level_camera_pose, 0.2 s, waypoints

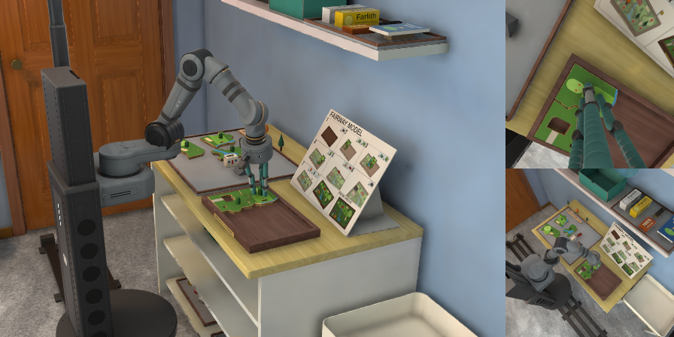R 28 927 1985, 8 97 21, 98 -12 17, 29. Base. Camera 975, 0 39 92, 100 0 0
R507732746508597521598488517029 B500500500

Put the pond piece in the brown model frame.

R507730746
